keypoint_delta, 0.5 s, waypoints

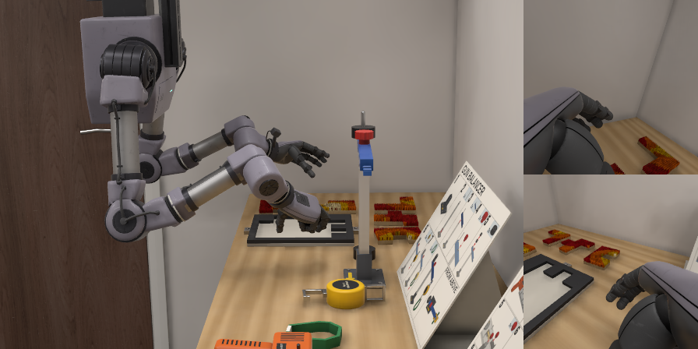R 74 555 1821, -10 84 54, 98 -1 20, 77, tips 15 1 125, 25 92 126, 5 93 126, -11 40 66, -27 38 59. L 149 505 2258, 79 58 -19, -38 22 -90, 96, tips 15 12 123, 26 -105 124, 5 -106 125, -16 -106 122, -40 -102 103. Base. Camera 650, -1 23 97, 100 3 0

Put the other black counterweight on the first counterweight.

R501510500496500499505500501t500501500i500500500m500500500r500500499l500500500 L500510500
